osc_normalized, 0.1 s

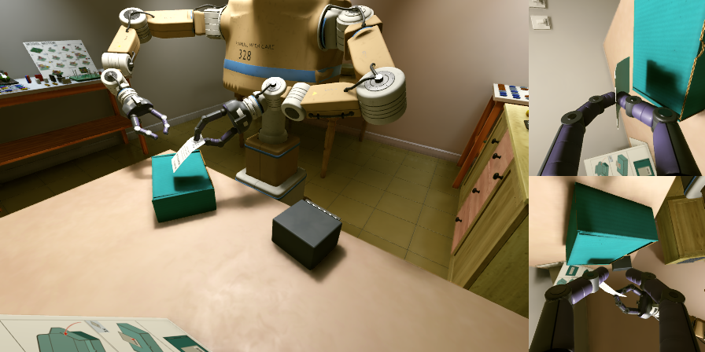R 430 -152 144, -2 83 -55, -99 8 14, 21, tips 0 -18 146, 0 19 146. L 442 69 191, 78 -47 -42, -36 22 -91, 0, tips 0 6 145, 0 -6 146. Base. Camera 819 564 465, -67 -50 -54, -60 80 2

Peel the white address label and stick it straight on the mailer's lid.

[0.024, 0.046, -0.003, -0.059, -0.017, -0.094, 0.80, 0.000, 0.008, 0.000, 0.000, -0.006, 0.000, 0.003, -0.135, -0.058, -0.008, 0.000, -0.009, 1.00, 0.000, 0.000, 0.000, 0.000, 0.000, 0.000, 0.000, 0.000, 0.000]
